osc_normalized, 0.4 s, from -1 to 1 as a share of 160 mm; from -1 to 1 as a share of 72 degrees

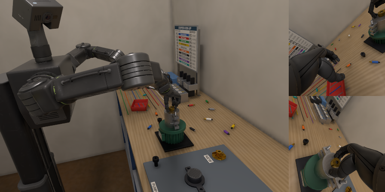R 560 -5 186, -2 -1 -100, 83 56 -2, 37, tips 13 15 104, 20 64 105, 5 64 105, -8 34 53, -18 33 48. L 451 272 240, 0 0 -100, -100 0 0, 38, tips 12 -14 104, 20 -65 106, 6 -65 106, -9 -34 55, -18 -33 50. Base. Camera 284 -818 604, 17 91 -37, 97 -22 -9

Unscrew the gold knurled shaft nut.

[0.000, 0.000, -0.002, 0.000, -0.002, -0.655, 0.55, -0.007, 0.076, 0.000, 0.000, -0.070, 0.000, 0.000, -0.063, 0.000, 0.000, -0.001, 0.006, 0.000, 0.000, 0.000, 0.001, -0.002, 0.000, 0.000, 0.000, 0.000, 0.05, 0.000, 0.000, 0.000, 0.000, 0.000, 0.000, 0.000, 0.000, 0.000, 0.000, 0.000, 0.000, 0.000, 0.000, 0.000, 0.000, 0.000, 0.000]
